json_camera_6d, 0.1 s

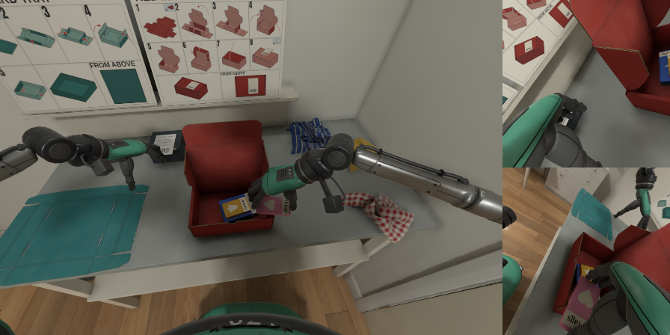R 60 99 506, 1 65 76, -99 -7 7, 86, tips 15 -2 125, 21 98 126, 4 99 126, -12 98 121, -28 96 107. L -298 14 554, 2 62 78, -50 68 -53, 96, tips 15 9 124, 21 -102 125, 4 -102 125, -12 -103 122, -27 -98 105. Base. Head 0 45. Camera 1364, 0 -66 -75
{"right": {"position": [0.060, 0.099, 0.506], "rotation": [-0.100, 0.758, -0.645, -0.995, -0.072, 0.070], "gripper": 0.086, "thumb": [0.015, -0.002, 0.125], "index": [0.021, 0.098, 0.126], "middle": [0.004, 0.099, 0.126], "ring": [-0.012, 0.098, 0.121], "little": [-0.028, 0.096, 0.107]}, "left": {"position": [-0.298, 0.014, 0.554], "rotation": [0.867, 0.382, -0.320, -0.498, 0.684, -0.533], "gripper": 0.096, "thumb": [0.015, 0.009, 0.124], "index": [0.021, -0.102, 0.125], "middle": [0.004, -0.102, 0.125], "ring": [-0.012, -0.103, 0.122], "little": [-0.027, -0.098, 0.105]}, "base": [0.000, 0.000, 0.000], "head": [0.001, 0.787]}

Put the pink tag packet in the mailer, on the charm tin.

{"right": {"position": [-0.007, 0.102, 0.503], "rotation": [-0.100, 0.769, -0.631, -0.995, -0.074, 0.067], "gripper": 0.072, "thumb": [0.014, 0.008, 0.127], "index": [0.021, 0.092, 0.127], "middle": [0.004, 0.098, 0.126], "ring": [-0.012, 0.095, 0.121], "little": [-0.028, 0.096, 0.107]}, "left": {"position": [-0.299, 0.014, 0.554], "rotation": [0.867, 0.381, -0.321, -0.498, 0.684, -0.532], "gripper": 0.095, "thumb": [0.015, 0.008, 0.124], "index": [0.021, -0.102, 0.126], "middle": [0.004, -0.103, 0.125], "ring": [-0.012, -0.103, 0.122], "little": [-0.028, -0.102, 0.103]}, "base": [0.000, 0.000, 0.000], "head": [0.001, 0.787]}
